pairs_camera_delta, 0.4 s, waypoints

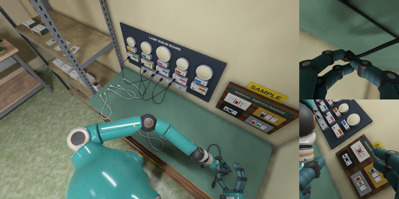R 352 310 684, 1 -87 49, 46 -43 -78, 79, tips 0 -48 146, 12 47 147, -12 48 147. L 436 388 852, 83 46 33, 7 -65 76, 0, tips 0 10 144, 12 -14 147, -12 2 143. Base. Camera 1024, -7 -55 -83

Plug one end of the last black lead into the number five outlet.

R: position x=+0 y=+0 z=+1 rotation rx=+0.0 ry=+0.1 rz=-0.1 grip=+1 thumb thumb_x=+0 thumb_y=+0 thumb_z=+0 index index_x=+0 index_y=+0 index_z=+0 middle middle_x=+0 middle_y=+0 middle_z=+0 | L: position x=+3 y=-83 z=-53 rotation rx=+9.2 ry=+2.9 rz=-9.5 thumb thumb_x=+0 thumb_y=-13 thumb_z=-6 index index_x=+0 index_y=+19 index_z=-8 middle middle_x=+0 middle_y=+7 middle_z=-3 | base forward=+0 left=+0 turn_left=+0.0
